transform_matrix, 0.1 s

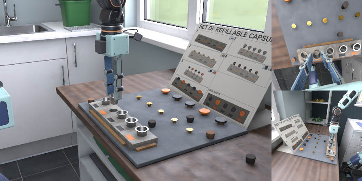R 423 -13 97, 0 0 -100, -1 -100 0, 35. Camera -34 -797 424, 53 77 -34, 82 -57 0
matrix: 1.000 -0.005 0.002 0.423 -0.005 -1.000 0.001 -0.013 0.002 -0.001 -1.000 0.097; gripper: 0.035

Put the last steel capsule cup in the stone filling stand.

matrix: 1.000 -0.005 0.003 0.420 -0.005 -1.000 0.003 -0.012 0.003 -0.003 -1.000 0.085; gripper: 0.029
